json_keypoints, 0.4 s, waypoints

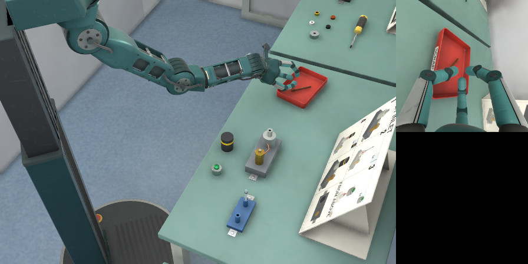R 742 104 73, 84 -5 -54, 24 -86 45, 17, tips 0 -17 152, 15 9 152, -14 8 152. Base. Camera 85 -1066 1272, 16 65 -75, 95 -30 -5
{"arm": {"points": [641.3, 110.1, 137.0, 738.0, 120.5, 64.3, 746.9, 88.2, 81.1], "thumb": [0.0, -17.4, 152.0], "index": [14.9, 8.6, 152.4], "middle": [-14.4, 8.3, 152.1]}, "base": [0.0, 0.0, 0.000]}

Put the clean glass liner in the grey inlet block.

{"arm": {"points": [612.5, 68.4, 173.4, 701.2, 76.6, 90.8, 719.9, 57.6, 117.6], "thumb": [0.0, -17.5, 152.0], "index": [14.8, 9.0, 152.4], "middle": [-14.5, 8.6, 152.2]}, "base": [-0.1, 0.0, 0.000]}
